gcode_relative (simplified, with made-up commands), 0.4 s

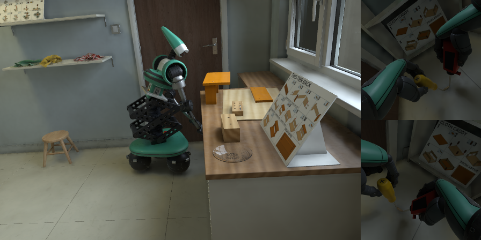R 472 -39 157, 6 31 -95, 100 -9 3, 32, tips -2 21 122, 23 65 124, 7 71 125, -12 76 122, -27 68 109. L 475 64 168, 10 -19 -98, -93 33 -16, 16, tips 16 -30 124, 24 -64 126, 5 -58 124, -10 -43 56, -22 -42 50. Base. Camera -358 -2216 1291, 23 91 -36, 96 -28 -9

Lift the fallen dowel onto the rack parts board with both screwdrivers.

T1 G91 G1 X0.0 Y0.0 Z0.0 A0.0 B0.0 C0.0 S17.2
T1 M100 (thumb) -1.4 0.0 -0.1
T2 G91 G1 X-0.1 Y-0.4 Z0.3 A0.0 B0.0 C0.0 S1.0
T2 M100 (thumb) -1.6 0.0 0.0
M100 (base) -50.1 -4.8 -0.8
